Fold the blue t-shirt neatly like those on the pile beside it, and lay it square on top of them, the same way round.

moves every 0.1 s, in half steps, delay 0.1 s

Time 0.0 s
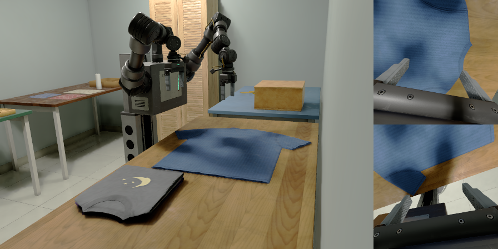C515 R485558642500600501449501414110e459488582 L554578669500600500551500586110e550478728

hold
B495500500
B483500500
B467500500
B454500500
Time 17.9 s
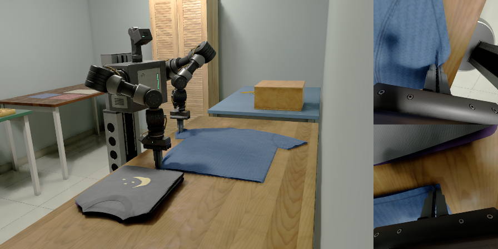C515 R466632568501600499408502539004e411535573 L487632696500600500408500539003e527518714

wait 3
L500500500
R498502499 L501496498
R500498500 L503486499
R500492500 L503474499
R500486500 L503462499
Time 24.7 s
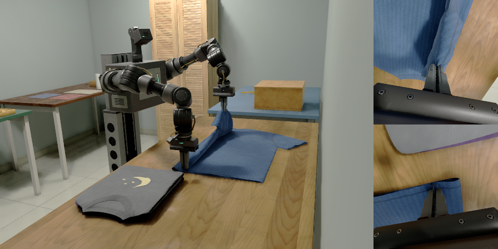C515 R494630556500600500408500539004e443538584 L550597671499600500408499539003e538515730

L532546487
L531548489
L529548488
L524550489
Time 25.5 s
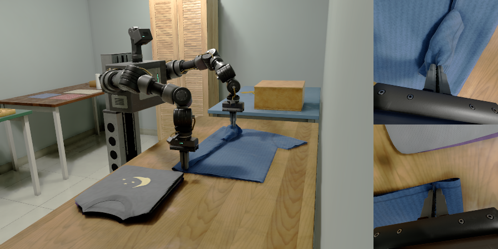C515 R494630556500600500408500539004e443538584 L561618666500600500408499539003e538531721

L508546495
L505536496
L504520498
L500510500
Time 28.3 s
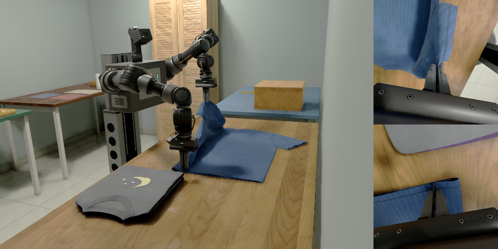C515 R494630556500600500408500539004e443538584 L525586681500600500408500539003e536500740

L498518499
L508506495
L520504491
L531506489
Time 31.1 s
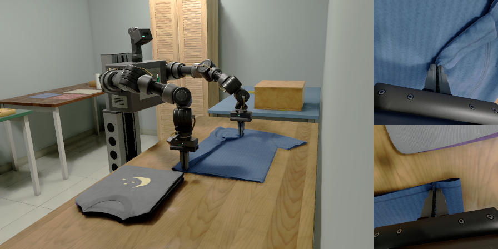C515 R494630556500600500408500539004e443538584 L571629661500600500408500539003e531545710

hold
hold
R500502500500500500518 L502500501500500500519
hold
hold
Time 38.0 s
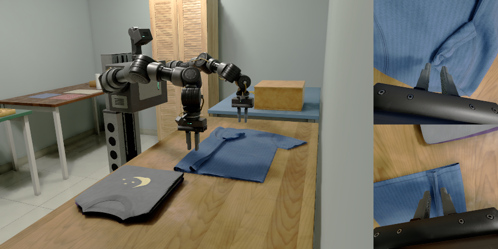C515 R504610556500600500408500539022e453529592 L573610661500600500408500538022e528534709

R500500500500500500505 L499500502500500500504
R498500503500502500500 L497500505500498500500
R496500510500506500511 L494500510500496500507e510494511
R491500518500512500500 L487502518500492500500e523488527
R486500526500518500506 L478502524500486500503
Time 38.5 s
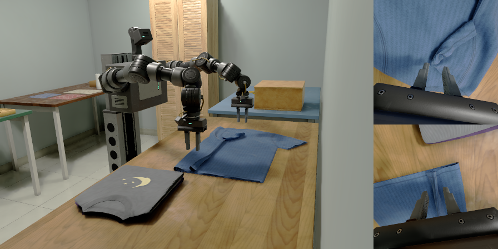C515 R503610557500600500409500540033e452529592 L572610662500600500407500537029e529533710

R482500536500526500500 L471500534500482500500
R479498544500532500505 L465498540499478502504
R478498550500534500500 L461498546499476502500e546470574
R476500553500536500506e461484483 L457500549500474500503e536468570
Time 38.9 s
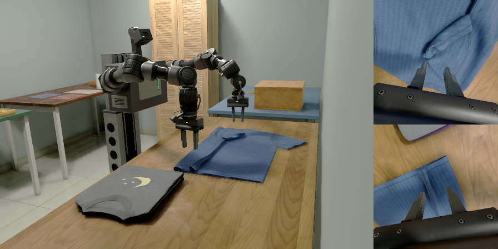C515 R500610564500600500417500556044e445527587 L567610668500600500403500525036e538528722

R475502555500538500500e466486486 L455500549500474500500
R472502556500538500505e466490486 L455500549500474500504
R475500555500538500500e471488489 L456502550501474503500e522484554
R476502553502538501506e477488492 L459504550501474503503e516482550
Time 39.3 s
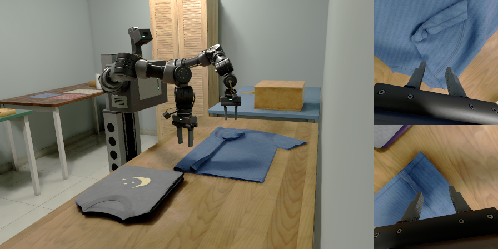C515 R495611575500600499435500576055e437525584 L558610678501600500400501507043e546523736

R475502555503538499500e478496493 L458502551502472501500e517488548
R475502555501538498505e479500492 L456502550500472500504e517498548
R474502552500538500500e485488498 L457502549499474502500e516500546
R473502554502538501506e490486501 L457502549499474502503
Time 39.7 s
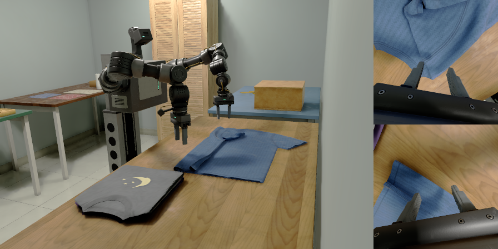C515 R490611587500600500458500591066e432523582 L549611689501600500401501487050e549521747

R475500555502538501500 L457502549502474501500
R475502555500538500506 L456502550502472501503e503482533
R474502552500538500500 L457502549502474501500e501478532
R474502552500538500505 L457500549500474500504e503488533
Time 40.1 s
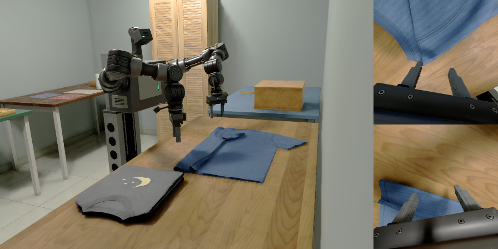C515 R485611598500600500484500599078e430521582 L540612699500600500405500468056e551520755

R476502553500538500500 L457502549500474500500e506498532
R476502556502536501506 L459502550499472502503e504498531
R476502553502536501500 L460502548501474503500
R477502547500534500505 L461502544502476501504
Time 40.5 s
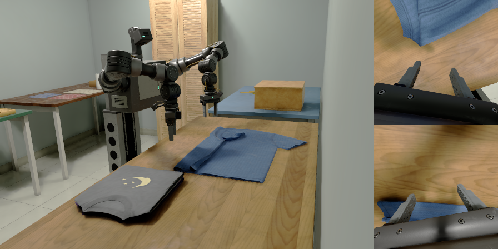C515 R480612609500600500511500599089e430522582 L531612710500600500413500450063e552518762

R483500539500528500500 L468502536500480500500
R485500531502522501506 L476500527500484500503
R491500522502514501500 L483500520502490501500
R493500515500508500500 L490500512502494501500
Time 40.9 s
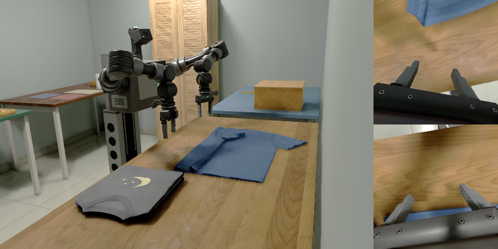C515 R476612618499600500532500595100e432522582 L525612718500600500422500438070e553518766

R497500505500504500500
hold
R500500500
hold
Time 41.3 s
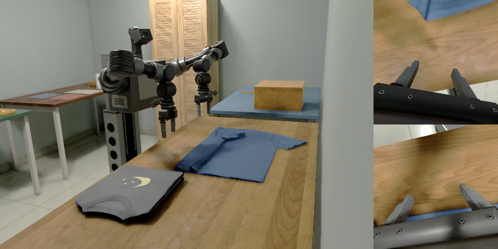C515 R475612620499600500536500593100e433521583 L523612719500600500424500436070e553518766

B500500499
B500500492
B500500478
R498500499 L498500499 B500500462
B500500448
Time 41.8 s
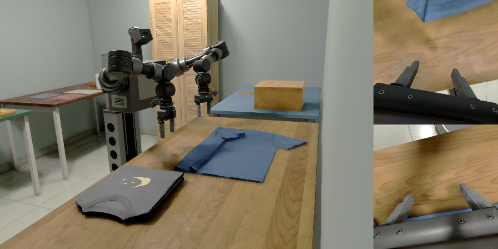C515 R472612619499600500538500593100e429521582 L523612717500600500422500438070e554518763

R495502497 L498500496 B500500438
R497500498 B500500431
L498500499 B500500427
B500500428
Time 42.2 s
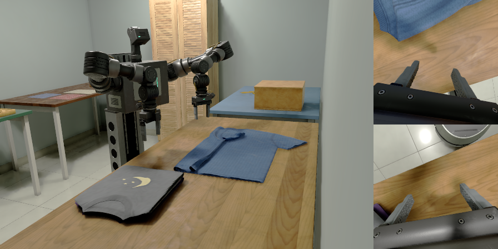C515 R451612610499600500553500584100e402522582 L519612698500600500412500452070e557518738

B500500431
B500500440
B500500449
B500500464
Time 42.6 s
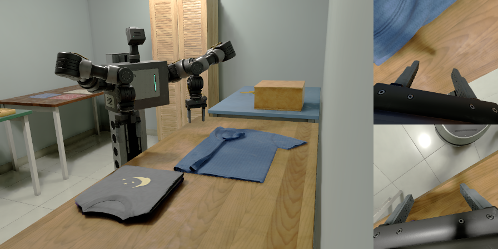C515 R426612606500600501569500572100e372522588 L510612678500600500404500471070e555518709

L503500502 B500500479
B502500493
R504500500 L502500504 B510500500
B523500501
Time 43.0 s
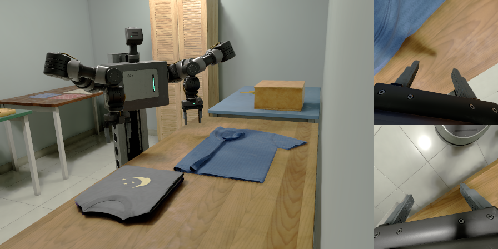C515 R417612605500600500575500567100e362522592 L506612671500600500402500478070e554518699

B537500500
B548500500
B555500500
B561500500
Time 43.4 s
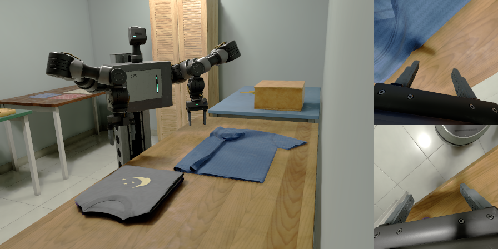C515 R425612593500600500574500567100e370522580 L513612659500600500402500478070e561518687

B565500500
B563500500
B560500500
B552500500
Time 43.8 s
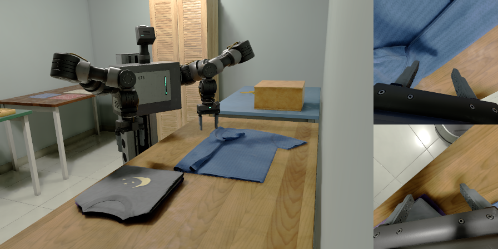C515 R439612571499600500574500567100e384522557 L527612637500600500402500478070e575518665

B542500500
B530500500
B516500500
B505500504
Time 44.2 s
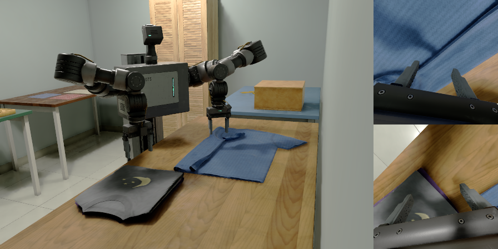C515 R449612555499600501574500567100e394522542 L537613621500600501402500478070e585518649

B500500515
B499500531
R503498502 L503500502 B500500546
R507500500 B500500558
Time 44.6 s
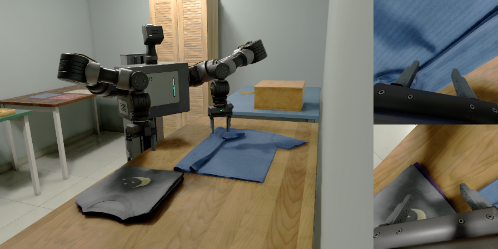C515 R454612554500600500572500570100e400522538 L540612624500600500403500474070e587518654

L503500502 B500500568
B500500572
B500500570
R500500500 B500500566
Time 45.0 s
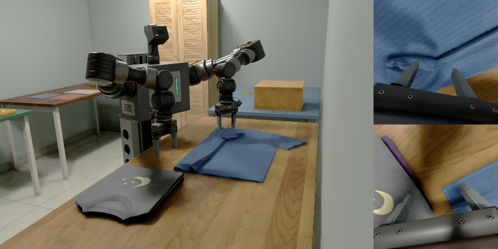C515 R479612558499600500557500582100e429522532 L549612643500600500410500456070e589518681

B500500558
B500500545
L498500499 B500500531
R496500500 B500500515
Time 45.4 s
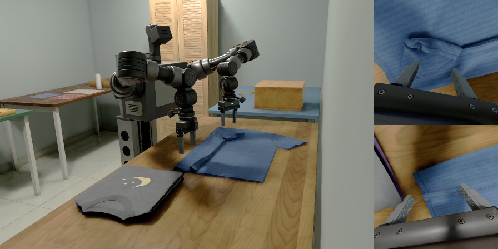C515 R500612565499600500542500591100e454522531 L554612661500600500419500441070e587518705

R495500497 L498500496
hold
hold
hold
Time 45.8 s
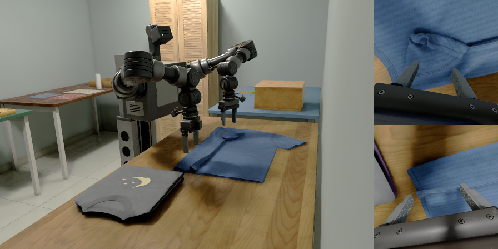C515 R502612566499600500540500592100e458522531 L554612663500600500421500439070e586518709

hold
R497508501 L499508502
R493518503 L496518502
R491532504 L496530502
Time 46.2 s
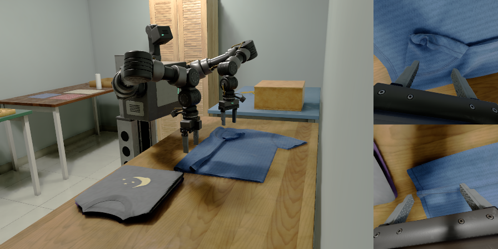C515 R502612566499600500540500592100e458522531 L554613663500600500421500439070e586518708

R492540505500498500500 L498538503500498500500
R495542504 L498542503
R496542502 L499542502
R496544502 L499542502
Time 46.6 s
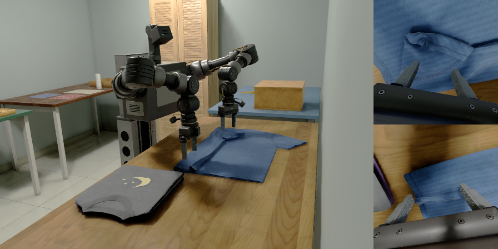C515 R500620567499600500539500592100e459527530 L554620664500600500421500438070e588525706

R499542502 L500540500
R500534500 L500534500
R503524499499500497500 L504524498
R509512496 L508512491
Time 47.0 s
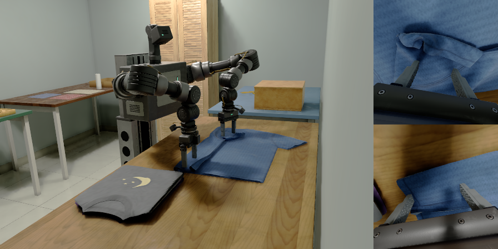C515 R500629567499600500539500592100e461534529 L554629664500600500421500438070e589532704

R517504492 L515502481
R524500489 L519500477
R525500490 L520500475
R524498492e515492507 L520500475e496494491
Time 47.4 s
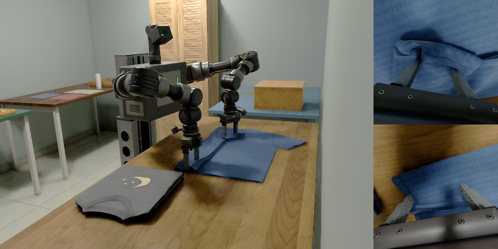C515 R503630565500600500539500592100e462535529 L556630661500600500421500438070e589533703

R524498492 L519498477
R525498490500500500500 L519498477
R524500492 L518500476
R525500490 L519500474
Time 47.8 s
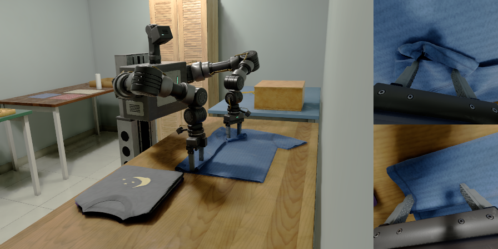C515 R508630563500600500539500592100e465534530 L560630656500600500421500438070e589533701

R523500491 L520500475
R523500491 L519500477
R524500492 L518500476
R525500490 L518500476
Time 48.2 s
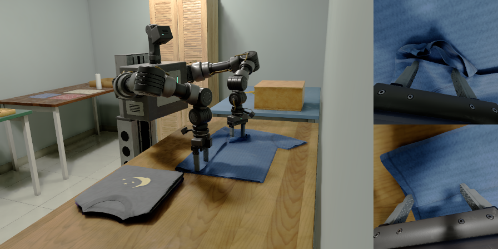C515 R513630561500600500539500592100e467535531 L565630650500600500421500438070e588533699

R524500492 L519500477
R523500491 L519500477
R523500491 L520500475
R525500490 L519500474
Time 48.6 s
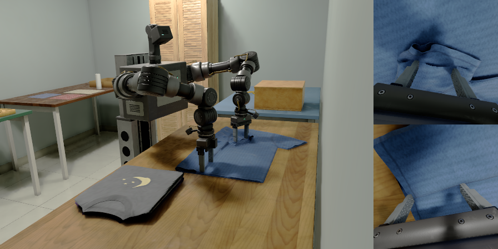C515 R518630559500600500539500592100e470535533 L568630645500600500421500438070e588534696

R524500492 L518500476
R515500495 L511500486
hold
hold
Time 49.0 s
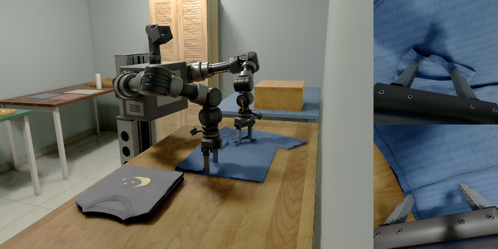C515 R523630558500600500539500592100e473535534 L572630641500600500421500438070e587534693

hold
hold
hold
R500494500 L500492500498498499500
R500488500 L500484500498496499500
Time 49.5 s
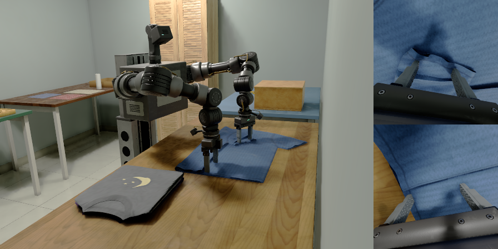C515 R523630558500600500539500592100e473535534 L572630641500600500421500438070e587534693

R497478501 L499470502500494500500
R496470502 L497464505500492500500
R495470504 L495468508502488501500
R495478508 L491480514502486504506e497482508
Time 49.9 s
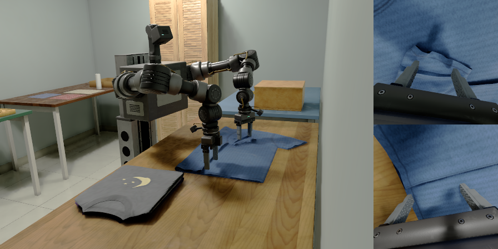C515 R522626558500600500539500592100e472533534 L572625641500600500424500435070e587531695

R492488516 L488490523503482507500
R489494524e502490504 L485494531503480507511
R484496533e506490506 L482494540505480508500
R482496540 L476494549505482508505
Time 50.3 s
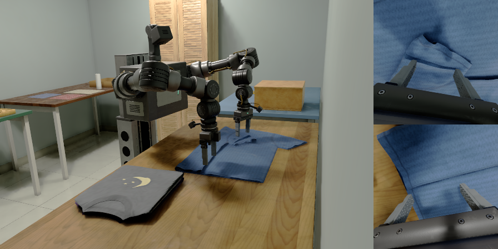C515 R521623561500600500539500592100e471530534 L569622645497600501432499426081e587528698

R479498544 L471496553505480508500
R479500544 L471498553506480506505
R479500544 L470500552506480506500
R479500541 L467500548505482508505
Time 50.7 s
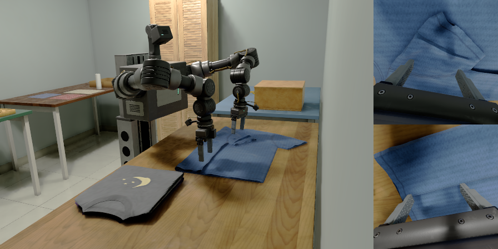C515 R517623569500600500539500592100e473530535 L564621656491600504444498417091e589529706

R475504539 L465504549505482508500
R475510536 L461508546505484508504
R480518528 L461516544506486509500
R485522519 L465524537506486509500
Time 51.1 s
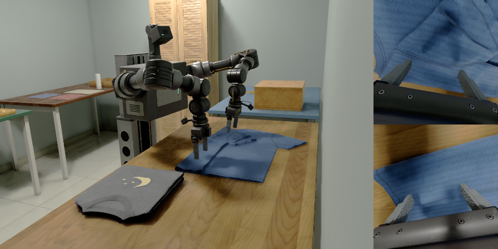C515 R512624578500600500539500592100e475530536 L557622666486599506455499411100e591531713

R491526511 L476530523506490506500
R495526504 L488530511502496504500e503520499
R498520499 L495526504
R500514500 L497518501
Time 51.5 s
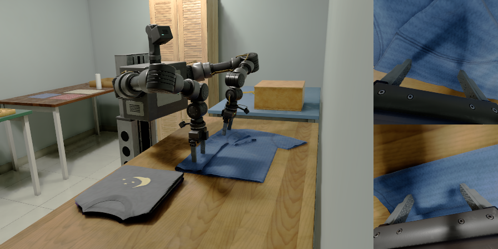C515 R510629580500600500539500592100e477534537 L552628671481598508461500408100e592536715

R499506502 L496510502
R496502502 L493504507
R494500501 L488500511
R492500502 L483498515
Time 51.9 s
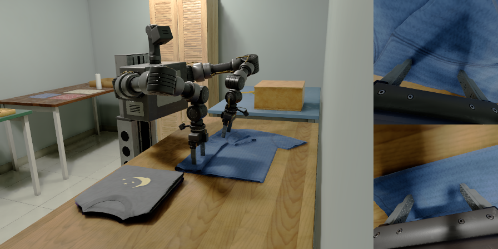C515 R510631581500600500539500592100e477536537 L551630672481598508461500408100e592538715

R491498504 L481498519
R491498504 L480500520
R491500504 L480500520
R491500504 L481500519
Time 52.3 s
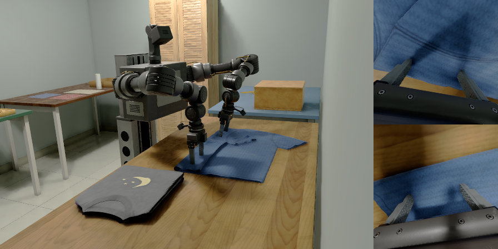C515 R508630581500600500539500592100e477536536 L547630676481598508461500408100e592538717

R491500504 L481500519
R492500505e500492500 L483500520
R493500503 L486500515
R496500502 L491500511
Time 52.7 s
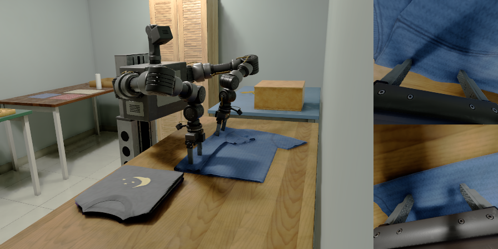C515 R506631582500600500539500592100e477535536 L543630680481598508461500408100e592539718

R497500501 L494500506
hold
hold
hold
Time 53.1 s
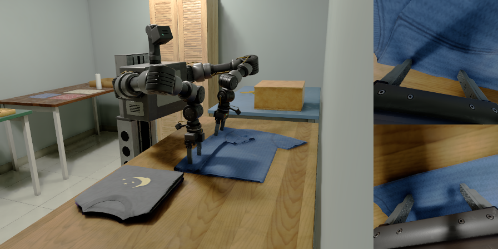C515 R506631582500600500539500592100e477535536 L542630681481598508461500408100e592539718

R500494500 L500494500
R500488500 L502486501
R500478500 L503470499
R500470500 L504458498
R503462499 L509454496501500498500e494452510
